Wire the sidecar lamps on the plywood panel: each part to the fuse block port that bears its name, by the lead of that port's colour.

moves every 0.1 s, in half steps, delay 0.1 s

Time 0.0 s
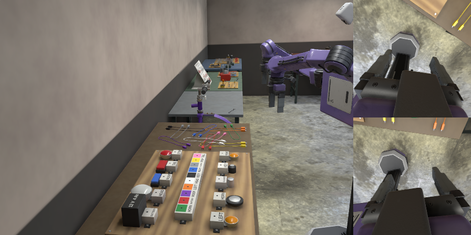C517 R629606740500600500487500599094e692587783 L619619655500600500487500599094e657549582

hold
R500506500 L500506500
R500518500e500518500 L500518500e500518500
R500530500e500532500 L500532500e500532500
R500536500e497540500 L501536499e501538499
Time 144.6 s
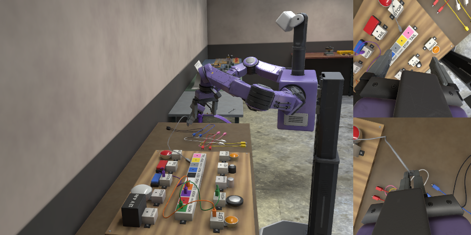C517 R512660741445582484471500596012e613582780 L529620646493598520593499537094e577580565

hold
hold
hold
R498484493
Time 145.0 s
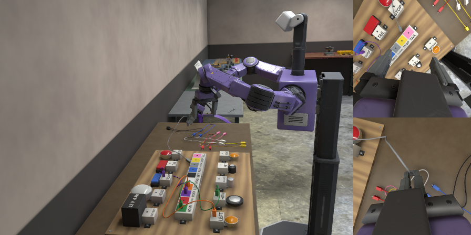C517 R512660741445582484471500596012e613582780 L529620646494598520593499537094e577580565

R495464485499500501500
R487426467497500506500
R481394453496500510500e506458487
R474366439494498519500e508452485
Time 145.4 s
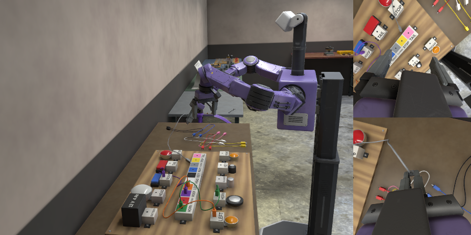C517 R510652738444581483471501596012e613577778 L529620646494598520593499537094e576580565

R471354433493496526500e511452485
R468350434490494532500e512450484
R466348434489496533500e510454480
R467348432487496532500e506458476
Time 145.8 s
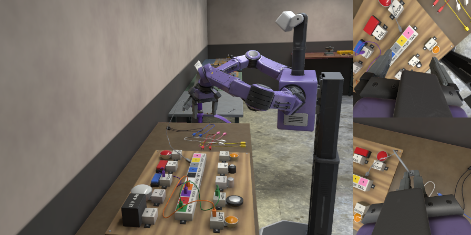C517 R505626726432570478469500595012e615568775 L529620646494598520593499537094e576580565

R467348432487496532500e501462472
R467348432490496532500e500464467
R468348434490496529500e495468463
R473350443494498522500e492472461
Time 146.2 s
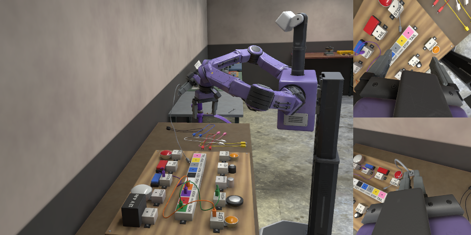C517 R499599714421555472467500594012e615561769 L529620646494598520593499537094e576580565

R477350457495498517500
R480360477495502517500
R483370498494504519500
R485378516492508520500e508480485
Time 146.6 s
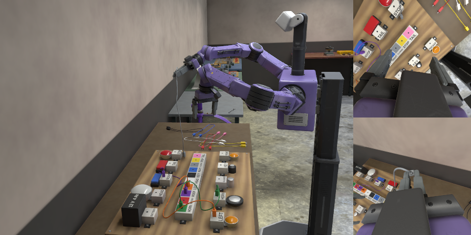C517 R494573707415544470467500594012e615557763 L529620646494598520593499537094e576579565

R487380529491510522500e508484491
R488384537491512522500
R488398543491512519500
R490454547495510509500 L499504507497502500500
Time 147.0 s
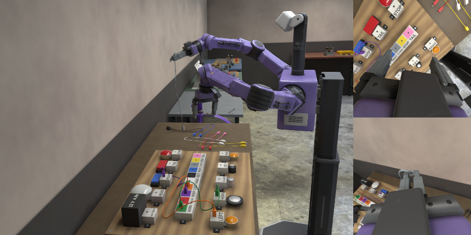C517 R492552712409532474472501596012e616554761 L529620646494598520593499537094e576580565

R494522551497506497500 L495508520493508499500
R497580548501504487500 L489520544486520504500
R499606545501502482500e502526537 L483528566481534509500
R506618538502500477500e500528535 L482532573480548517500
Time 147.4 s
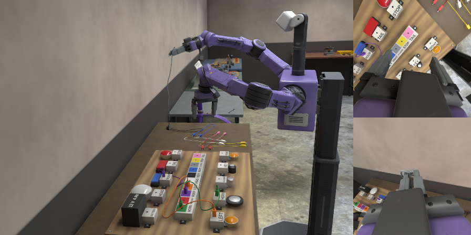C517 R491555720408533477476502597012e617556766 L528622650494599515595501530094e571576572

R518620530503498476500e503528538 L483528569481556521500
R549616512507494474500e520514543 L484522559485560522500
R582608493511490473500e538504548 L486520554490562523500
R615592477514486472500e553490548 L485518552490562523500
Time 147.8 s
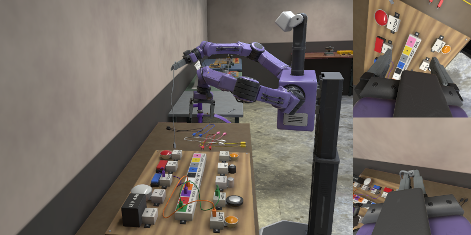C517 R496577725415546476475504597012e620559773 L525627662486599507599514496094e565574582

R634578468516484471500e561484542 L485518552490562523500
R645568462518482471500e563478535 L485518552488562522500
R648566459521484471500e561478525 L485520552488560522500
R647568458524484473500e555476517 L484520553488560522500
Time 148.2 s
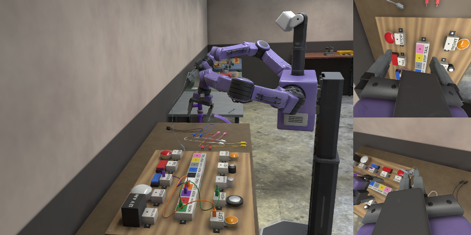C517 R519591720426562474466499594012e632555780 L522631672475597508587526458094e561576589

R647572458526484475500e549476509 L484520553488560522500
R644576458529482475500e540476504 L484518553485560522500
R642580456529482475500e529476494 L486518554485558522500
R639584456530480473500e518478486 L486518554484558523500
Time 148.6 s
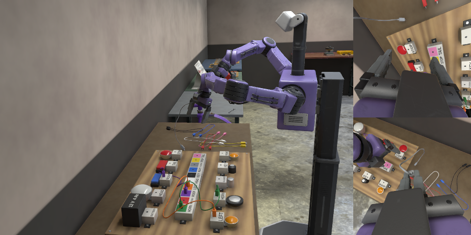C517 R545604712439576478456490589012e640551781 L519634681466593511561530427094e557579595

R635588455528480472500e508476480 L484520553484558523500
R632594453525478469500e494480473 L484520553483558525500
R631598451522476466500e480482468 L484518553481556526500
R624604453518476462500e463492466 L486518554479556527500
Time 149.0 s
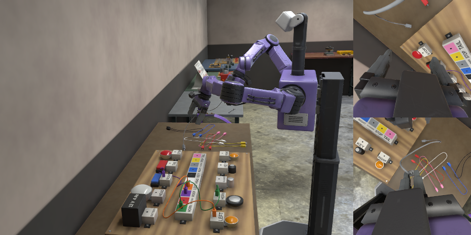C517 R569620704455588485444485581012e640548777 L517638691457589515526528408094e555583602

R611610458514480458500e443502462 L486518554479556527500
R575624474511490456500e419518456 L484520556476554527500
R536630490511502456500e404534454 L483524560476552527500
R507610501508508464500 L479528573476548527500
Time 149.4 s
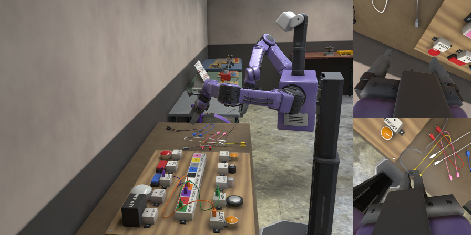C517 R587640697480597490433494574012e627550770 L514641701449584519489515402094e553586610

R496578504507508477500 L479532583478540524500
R496538504 L482528576485526516500
L490520556e500518551
R503500500500502500500 L496510529e500514527
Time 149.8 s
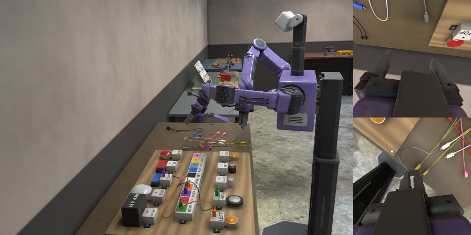C517 R586654698493600495435500576012e619554765 L510647715443579521466500406094e552589622

L499502510501500501500e499510510
L499500501
R499500499
L500500500
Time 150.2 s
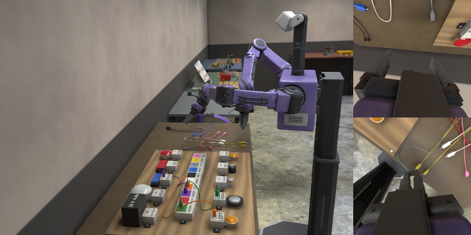C517 R587654698494600495436500577012e619553765 L510648717442579521466500406094e552590624

L500500500500500500460
L500508497500498500460
L497520492501496501460
L495540485502486507478
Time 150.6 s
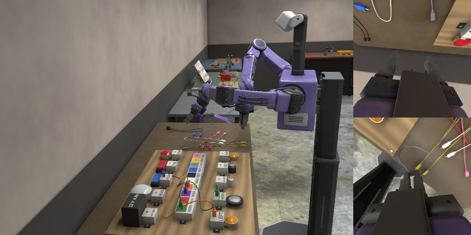C517 R587654698493600495436500577012e619553765 L510648717442579521466500406042e552590624

L492558476502476515500
L490568472501464525500e501526531
L489570471503456530500e503538541
L487568469503452532500e505546554
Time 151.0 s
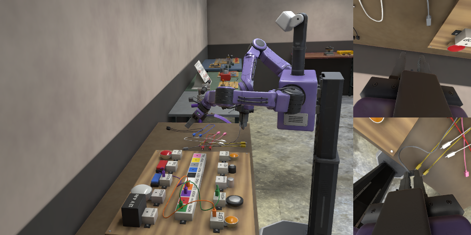C517 R587654698493600495436500577012e619553765 L508658713432572512482498402031e552595628

L487572467503452532500e511550559
L489588468503460530500e515560557
Re499504504 L492602471501470523500e518570549
L496594480e516562533
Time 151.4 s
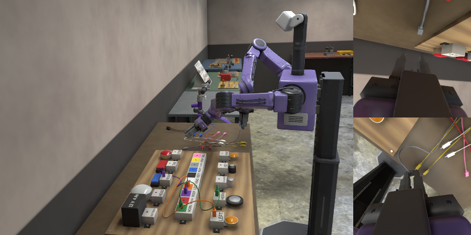C517 R587653698493600495436500577012e619553765 L506673707419558492509500400031e555605638

L498572490500492506500e512546522
L500540497
L501524499
L501508501
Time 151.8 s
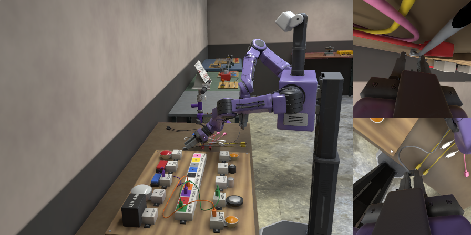C517 R587654698493600495436500577012e619554766 L505685705417554488515500401031e556611641

hold
hold
hold
L500500500500500500469
hold
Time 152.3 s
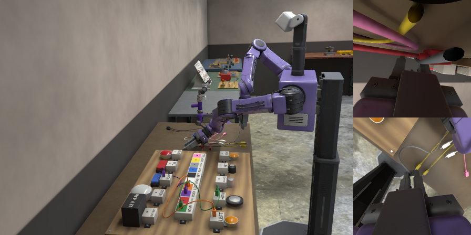C517 R587654698493600495436500577012e619554766 L505685705417555488515500401031e556611641

hold
hold
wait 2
L500476500503504500500
L501448499507504501500
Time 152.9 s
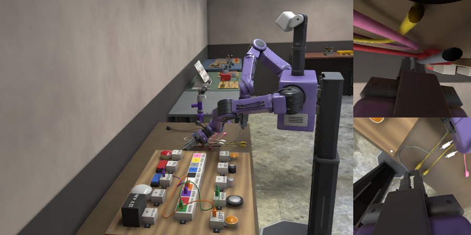C517 R587654698493600495436500577012e619554766 L505685706417555488515500401012e556611641

L498410493520500499500e479446446
L499390486535492497500e477444427
Re500500500 L501394482551480492500
L503416479559470489500
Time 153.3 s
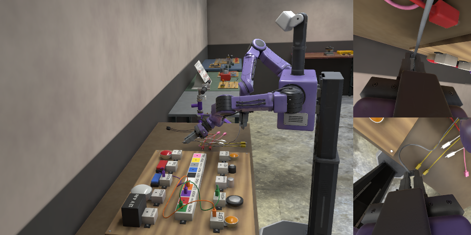C517 R587654698493600495436500577012e619555766 L505670704418557495516515402012e552601630

L505436480560462484500
L505452480561458483500e495490446
L505458477559454483500
L504462471559452483500
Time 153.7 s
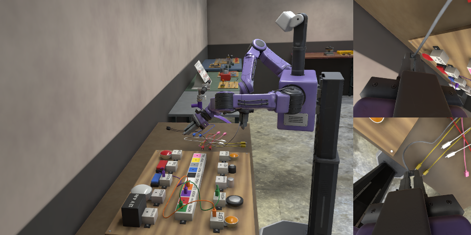C517 R587653698493600495436500577012e619554766 L507658700425566500543549424012e551598619

L506466470556452483500
L507468469556452483500e502494453
L507468466553450483500e503496455
R499498501 L507470460552446485500e505498453
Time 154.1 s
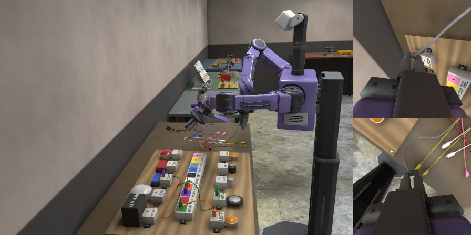C517 R587654698493600495436500577012e619554766 L508652695431572503564563456012e551596611

R496496504 L506474457549444485500e506494454
R489494509499504501500 L509478454547444484500e508494456
R474486522497510506500 L508480453545444484500e509496454
R454474536498518511500 L510482453543442485500
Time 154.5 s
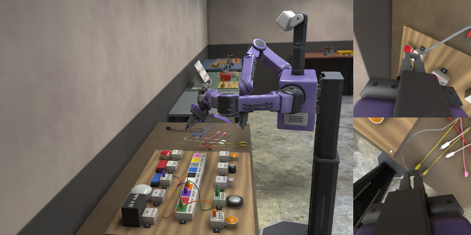C517 R585653699493600494437500578012e620554767 L509648687438578503578562501012e553595602

R427460547498528520500 L512480451543440485500
R408452554500536527500e536478511 L515480451542440487500
R391444549497540533500e530480503 L516476453540440485500
R382440541496540534500e518482495 L519476452539440487500
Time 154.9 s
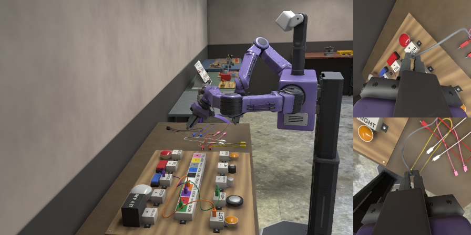C517 R572646707480598495452494588012e626551770 L511644679444582503575549545012e555593593

R375438527490538534500e503484484 L522474455538438488500
R370440515487536535500e492488476 L525472458538438488500
R371442499485534532500e482496470 L528468458538438488500
R375444486482530529500e473502464 L532464459538440491500
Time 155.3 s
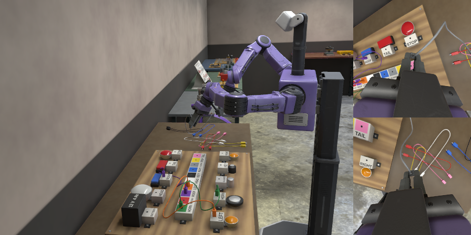C517 R550635712459591497475492597012e625549767 L515639671449586503554529579012e559591586

R388452477483522525500e469506466 L543456458539440492500
R408460473485514519500e470508470 L553446456538446497500
R435472479491508513500e476508478 L558442460531462501500
R461482483495504509500 L554446471520480505500
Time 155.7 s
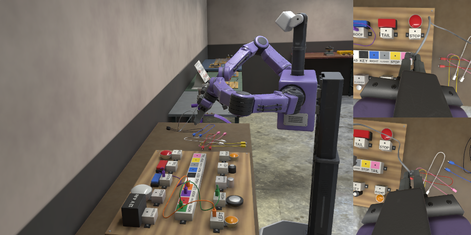C517 R531627709447585495489499599012e620550761 L523631663451587506522506597012e565588576

R481492491497502506500 L536466484510494504500
L517484494
hold
hold
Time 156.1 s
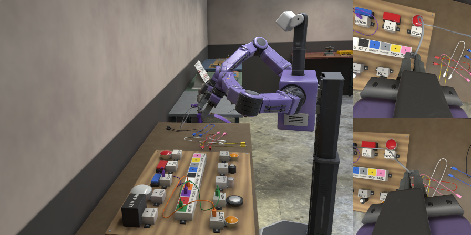C517 R527625707444583495491500600012e619550760 L529625660449585509517500599012e568587572

hold
hold
B500500505
B500500516
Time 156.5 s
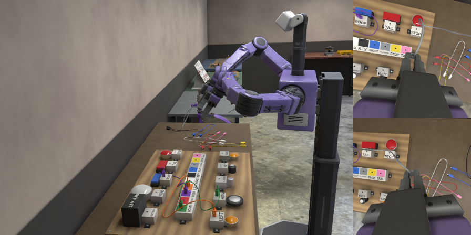C517 R527625707444583494491501600012e619550760 L529625660449585509517500598012e568587572

B500500532
R498500496 L500500497 B500500548
L500500494501500501500 B500500561
R501498493 B500500570
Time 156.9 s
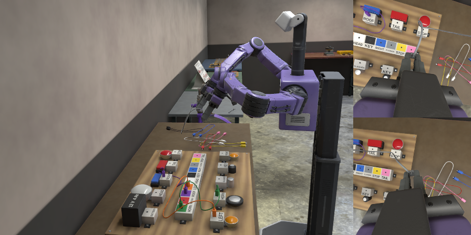C517 R524626694445583489481501598012e608550754 L530625647448585504508500600012e580587561

L501498496 B500500575
B500500578
L503498500 B500500578
R500500500500498500500 B500500574
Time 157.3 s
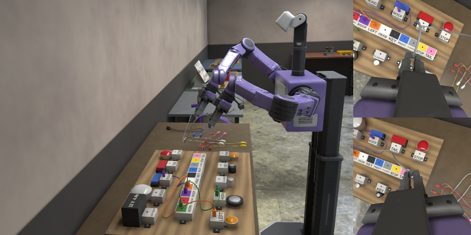C517 R522625664448583478461500592012e591550740 L538625620448585493487500599012e605587546

R500500500 B500500566
B500500555
B500500542
R499500504 L499500504 B500500527
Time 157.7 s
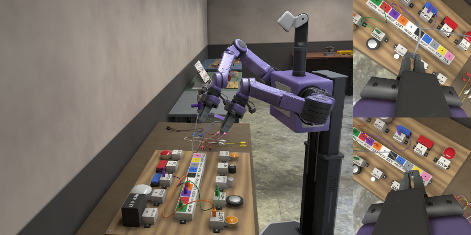C517 R525625639453583469445500583012e580550728 L549625598450585484469499595012e626587539

R499500504 B500500512
R497500506500502500500 L497500506
hold
hold
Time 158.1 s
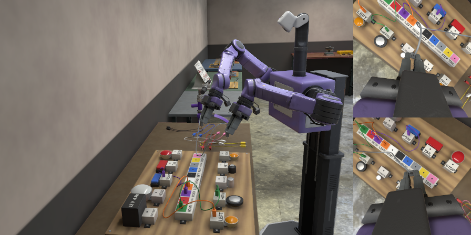C517 R525626635454583467442500582012e579550726 L551625595450585482466500594012e628587538

hold
hold
hold
R496514499 L494514497
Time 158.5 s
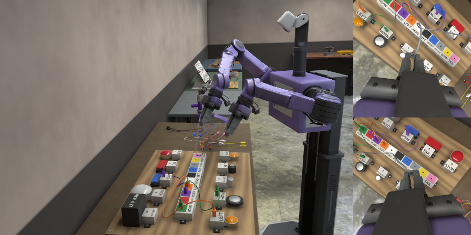C517 R525625635454583468443500582012e579550727 L551625595450585482466500594012e628587538

R488532495 L487534494
R474574484 L475574486
R463608475e464552448 L464610478
R456638471e457568437 L459636474
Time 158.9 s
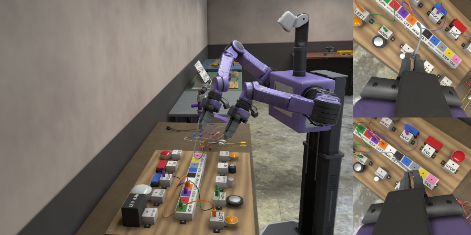C517 R523633634454583468443500582012e576555721 L548633594450585482466500594012e627591538

R459640474e462574438 L459640474
R472616483e473562449 L472616483
R485580492e484544467 L487584491
R496542499e492522482 L497544497
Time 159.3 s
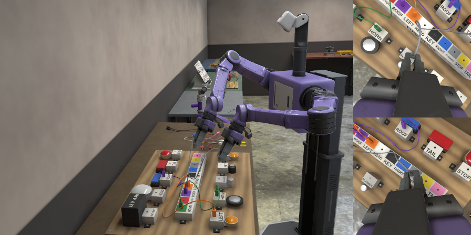C517 R516656630455583468443500582012e570566712 L541656590451585482466500594012e625598539

R500516500e497510492 L500518500499500501500
Re499502499
hold
hold
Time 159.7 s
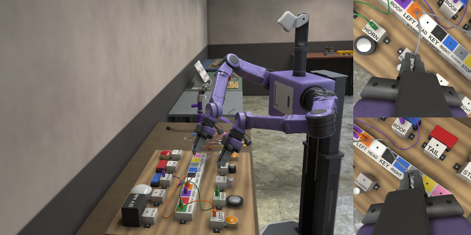C517 R516660629454583468443500582012e569567711 L541660589450585482466500594012e625599539

R500514500 L501514501
R500530500 L501528501
R500544500 L500542500
R499548501 L500546500
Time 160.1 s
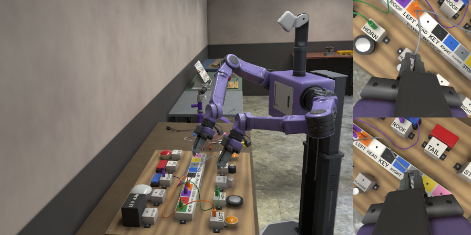C517 R516663629454583468443500582012e569569709 L541663590450585482466500594012e624600539

R499542501e494522489 L500542500e497520503
R501534501e494520492 L500532500
R501526501e495518493 L501526501
R500524500e498514490 L501522501
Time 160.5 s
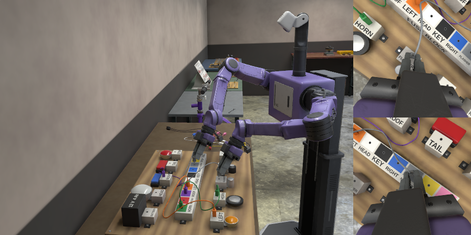C517 R516670630454583468443500582012e568573707 L541670589450585482466500594012e623603540

R500516500e498510493 L501516501
Re498506496 L500512500
hold
R500510500501500499500
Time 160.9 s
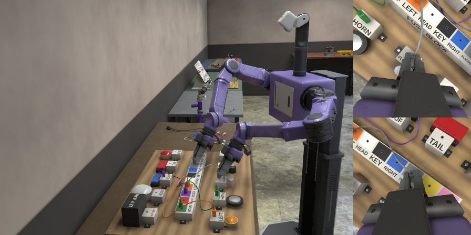C517 R516672630453582467443500582012e568574707 L541671590449584481466500594012e623604540

hold
hold
hold
L500522500
L500532500
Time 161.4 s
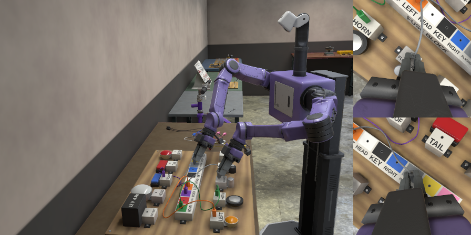C517 R516672630453582467443500582012e568574706 L541671590449584481466500594012e623604540

L500542500
L500546500
L500546500
hold
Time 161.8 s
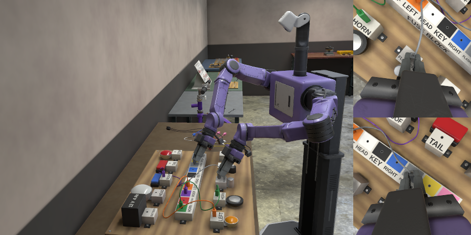C517 R516672630452582467443500582012e568574706 L541673590447582480465500594012e623605540

hold
R500520500 L500532500
R500530500 L497524500
R500540500 L497518500
R500544500 L497512500
